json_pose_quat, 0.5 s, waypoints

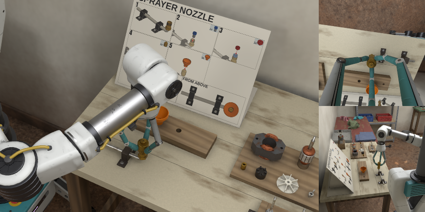R 542 15 85, 0 0 -100, -92 40 0, 23, tips 0 -17 199, 14 7 198, -19 11 198. Camera 890 -742 1123, -26 64 -73, 91 42 5
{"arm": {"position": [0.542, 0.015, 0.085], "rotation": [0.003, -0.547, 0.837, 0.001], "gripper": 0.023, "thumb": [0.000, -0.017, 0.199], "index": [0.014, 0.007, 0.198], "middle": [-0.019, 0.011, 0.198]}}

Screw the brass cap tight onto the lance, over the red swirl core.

{"arm": {"position": [0.541, 0.019, 0.083], "rotation": [0.001, 0.031, 1.000, 0.002], "gripper": 0.008, "thumb": [0.000, -0.007, 0.196], "index": [-0.002, 0.003, 0.193], "middle": [-0.003, 0.000, 0.192]}}
